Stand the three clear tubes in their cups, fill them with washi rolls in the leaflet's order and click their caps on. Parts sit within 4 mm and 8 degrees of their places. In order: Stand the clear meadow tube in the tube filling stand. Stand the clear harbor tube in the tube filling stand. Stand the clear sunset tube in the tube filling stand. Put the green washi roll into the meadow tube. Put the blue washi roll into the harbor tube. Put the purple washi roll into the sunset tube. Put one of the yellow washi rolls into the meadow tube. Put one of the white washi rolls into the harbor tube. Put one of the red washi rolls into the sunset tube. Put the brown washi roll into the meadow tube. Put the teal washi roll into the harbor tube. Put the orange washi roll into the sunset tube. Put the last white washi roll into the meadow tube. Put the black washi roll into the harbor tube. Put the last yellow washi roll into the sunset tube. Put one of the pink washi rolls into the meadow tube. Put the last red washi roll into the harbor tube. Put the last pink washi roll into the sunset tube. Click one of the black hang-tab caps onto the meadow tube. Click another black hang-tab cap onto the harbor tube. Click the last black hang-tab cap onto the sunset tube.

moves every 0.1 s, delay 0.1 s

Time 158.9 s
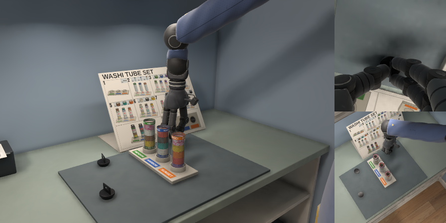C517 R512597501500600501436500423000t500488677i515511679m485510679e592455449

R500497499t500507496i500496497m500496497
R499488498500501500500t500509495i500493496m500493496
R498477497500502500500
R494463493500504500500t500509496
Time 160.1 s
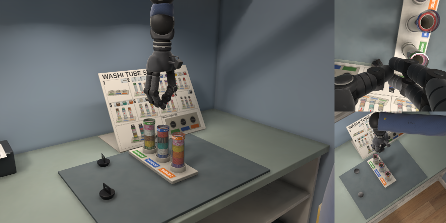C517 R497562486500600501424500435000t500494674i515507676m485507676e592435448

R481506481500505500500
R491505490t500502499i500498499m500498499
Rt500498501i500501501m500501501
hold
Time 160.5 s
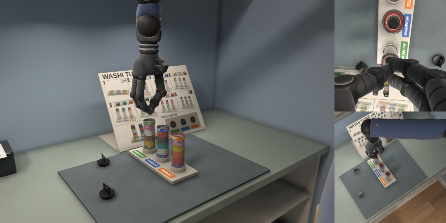C517 R489564477500600501420500441000t500494674i515507676m485507676e586437446

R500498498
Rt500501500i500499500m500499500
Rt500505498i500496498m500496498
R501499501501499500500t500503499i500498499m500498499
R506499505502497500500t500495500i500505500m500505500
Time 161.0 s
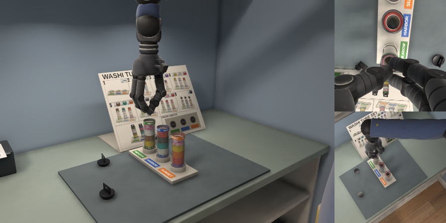C517 R489564477500600501420500440000t500494675i515507677m485507677e586437447

R511500509503493500500t500486501i500512501m500512501e507497501
R517502511505490501500t500484502i500514501m500514501e512494502
R521504513507486501500i500510501
R526507516510483500500
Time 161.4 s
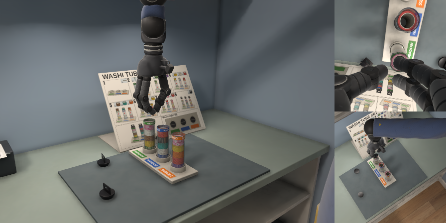C517 R494566482499600506427503431016t500480676i515519678m485518678e592434448

R526511517511481500500
R523515516512479499500
R517519516512479498500e518515504
R508523516512479497500e513525504
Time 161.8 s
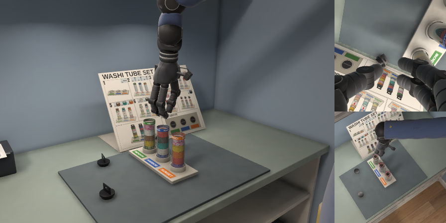C517 R503571490495598519447514416022t500477677i515521678m485522678e599433449

R502527516513479496500e506533504
R495527514514479496500e499527502
R490525511514480496500e489521501
R486521508513482495500e488524500
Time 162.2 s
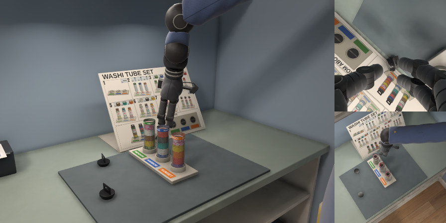C517 R505582498492594534477532408022t500477677i515521678m485522678e603443450

R486517505511485495500
R489513503508489496500
R492506501506493498500
R497502499503497499500e499510500
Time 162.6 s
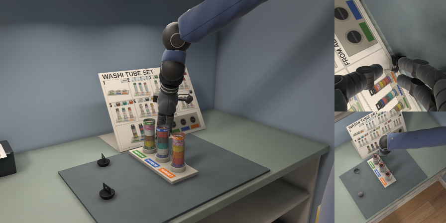C517 R499590501489588546500546411022t500477677i515521678m485522678e597449450

R499499499501499500500
R500499499
hold
hold
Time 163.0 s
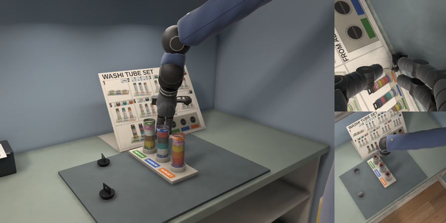C517 R499591501488587548503548413022t500477677i515521678m485522678e597451450

hold
hold
R499498498
hold
R499498499
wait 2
R500501499
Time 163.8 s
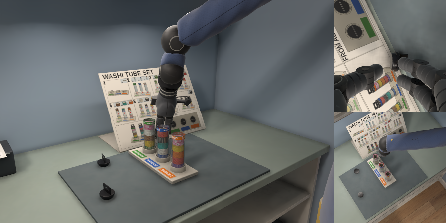C517 R498591501488587548503549413022t500477677i515521678m485522678e597451450

R500503499
R499504499
R499504499
R500504499
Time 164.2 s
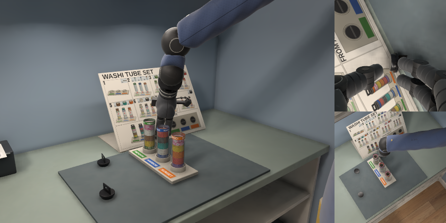C517 R498593502488587548503549413022t500477677i515521678m485522678e596453450

R500504499
R499504499
R499504500
R499503501
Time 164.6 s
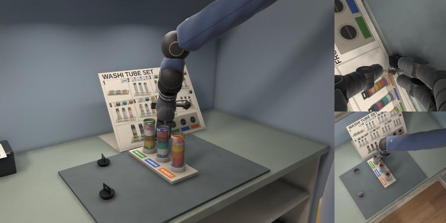C517 R498595502488587548503548413022t500477677i515521678m485522678e596455450

R499502501
R499502500
R500503500e502511500
R500502500e503512500
